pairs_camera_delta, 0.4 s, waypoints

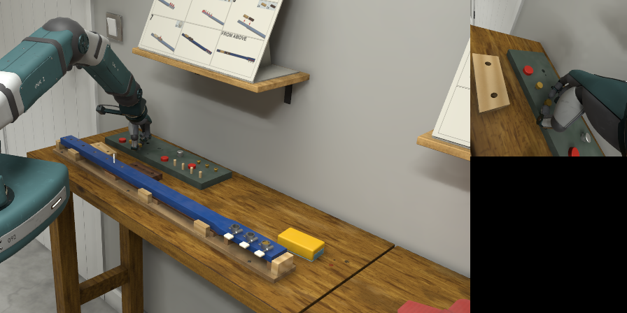R -286 -26 1680, -5 92 39, 25 -37 90, 12, tips 18 28 106, 17 66 108, 7 43 74. Base. Camera 1547, 5 -92 -39

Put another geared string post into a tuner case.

position x=-1 y=+0 z=+0 rotation rx=+0.0 ry=+0.1 rz=+0.0 grip=-7 thumb thumb_x=+0 thumb_y=+5 thumb_z=+0 index index_x=+1 index_y=-5 index_z=+0 middle middle_x=+0 middle_y=+0 middle_z=+0 | base forward=+0 left=+0 turn_left=+0.0
